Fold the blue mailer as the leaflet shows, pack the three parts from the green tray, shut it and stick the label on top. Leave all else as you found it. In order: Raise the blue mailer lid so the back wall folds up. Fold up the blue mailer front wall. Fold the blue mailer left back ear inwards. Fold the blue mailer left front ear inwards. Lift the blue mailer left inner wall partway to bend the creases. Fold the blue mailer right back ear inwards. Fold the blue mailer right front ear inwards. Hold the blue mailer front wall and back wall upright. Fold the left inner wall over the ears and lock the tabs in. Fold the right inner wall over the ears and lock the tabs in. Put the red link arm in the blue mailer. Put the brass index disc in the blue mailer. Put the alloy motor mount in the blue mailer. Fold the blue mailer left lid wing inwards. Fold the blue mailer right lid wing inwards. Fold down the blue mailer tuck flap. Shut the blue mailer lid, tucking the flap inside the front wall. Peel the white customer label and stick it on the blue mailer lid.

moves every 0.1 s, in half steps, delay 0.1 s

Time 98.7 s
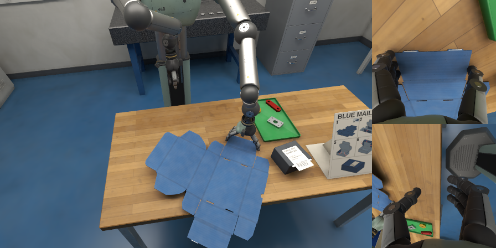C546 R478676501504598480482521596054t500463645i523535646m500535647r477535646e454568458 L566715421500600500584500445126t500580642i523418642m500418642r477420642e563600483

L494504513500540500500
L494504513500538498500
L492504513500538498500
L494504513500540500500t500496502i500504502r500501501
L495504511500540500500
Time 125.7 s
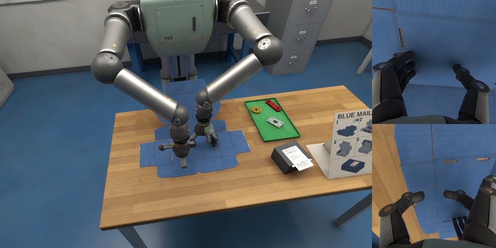C546 R488704393498599513484487598035t500473629i523598633m500526631r477603629e434589403 L515712421500600501401500485080t500550645i523452647m500452647r477453647e571592425

R493486545 Lr500496500
R491496547i500504496
R491504547
R493506540 Lr500496500
R498504522
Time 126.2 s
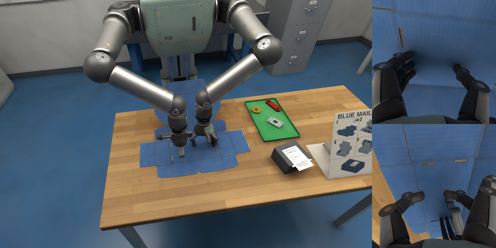C546 R486702405498599513484486598035t500473629i523598633m500526631r477603629e428588403 L515712421501600501401501485080t500550645i523452647m500452646r477452647e571592425

Ri500504496
Lt500504501
hold
R498500500 Lr500498500
Ri500504496 Li500501500
R498502498
Lr500499500
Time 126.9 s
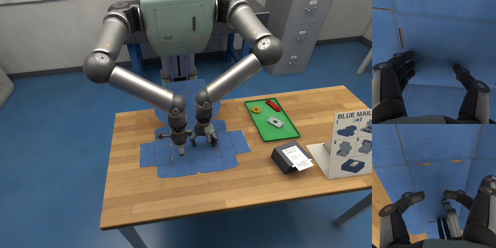C546 R486703407498599514484486598035t500473629i523598634m500526631r477603629e427589403 L515712421500600501401501485080t500550645i523452647m500452646r477451646e571592425

hold
Ri500504496
Lr500500501
hold
R502500484 L502520500
R504500464i500504497 L502522500t500503501
R507500442 L502524500i500499500r500501500
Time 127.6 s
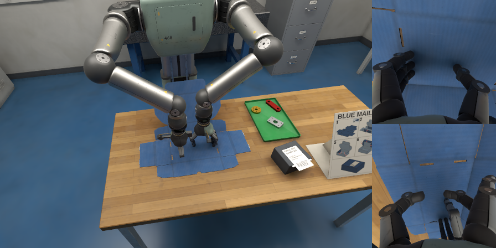C546 R486703405498599514484486598035t500473629i523597634m500526631r477603629e428589403 L515712421501600501401501485080t500550645i523452646m500452646r477451647e571592425

R508502426
R509502419i500504496
R510504417500502500500
R508520430i500504497 Lr500502500
R506542446i500503498
